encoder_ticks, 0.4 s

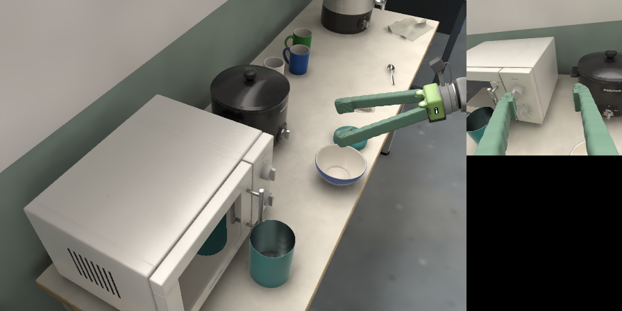R joints 16 37 113 85 66 34, 680 125 297, 39 83 -40, 90 -43 -2, 107. Torso joints 96. Camera -12 581 949, 70 -18 -69, -27 -96 -1
2231,2470,3338,3020,2793,2431,107,96

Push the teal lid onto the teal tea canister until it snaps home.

2241,2501,3335,3135,2647,2448,100,96
